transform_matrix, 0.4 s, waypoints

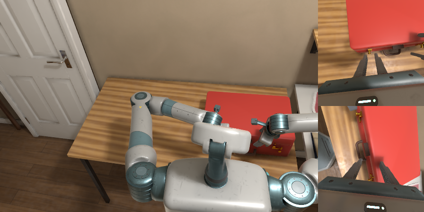R 498 -227 933, 40 12 -91, 86 -40 32, 68. L 488 -23 942, 40 -12 -91, -8 -99 10, 28. Base. Camera -353 27 2050, 67 18 -72, 14 -98 -11
right matrix: 0.323 0.857 0.401 0.498 0.908 -0.400 0.123 -0.227 0.266 0.325 -0.908 0.933; gripper: 0.068
left matrix: 0.912 -0.081 0.403 0.488 -0.035 -0.992 -0.121 -0.023 0.409 0.096 -0.907 0.942; gripper: 0.028
base: 0.000 0.000 0.000

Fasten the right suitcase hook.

right matrix: 0.519 0.801 0.297 0.482 0.767 -0.590 0.252 -0.256 0.377 0.097 -0.921 0.938; gripper: 0.061
left matrix: 0.925 -0.079 0.371 0.492 -0.038 -0.992 -0.117 -0.029 0.377 0.094 -0.921 0.953; gripper: 0.025
